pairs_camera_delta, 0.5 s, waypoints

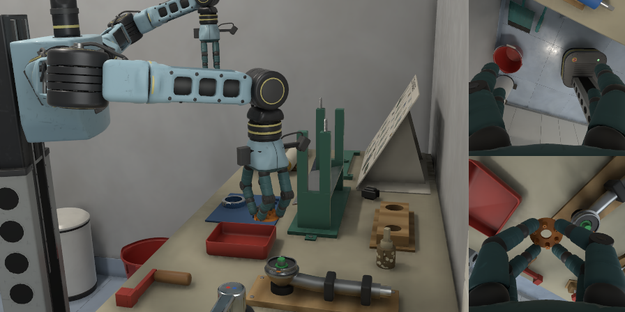R 58 96 968, 3 96 27, 45 23 -87, 17, tips 20 -17 131, 19 17 131, -19 14 130, -19 -16 131. L -76 -289 1715, 4 96 26, 7 26 -96, 112, tips 19 66 131, 19 -66 131, -19 -66 131, -19 66 131. Base. Camera 485, -4 -96 -26

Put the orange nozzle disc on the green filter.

R: position x=+22 y=+35 z=-70 rotation rx=-1.7 ry=-31.1 rz=-8.6 grip=-15 thumb thumb_x=-1 thumb_y=+8 thumb_z=-3 index index_x=+0 index_y=-12 index_z=-5 middle middle_x=+0 middle_y=-11 middle_z=-4 ring ring_x=+0 ring_y=+11 ring_z=-4 | L: position x=+0 y=+0 z=+0 | base forward=+0 left=+0 turn_left=+0.0
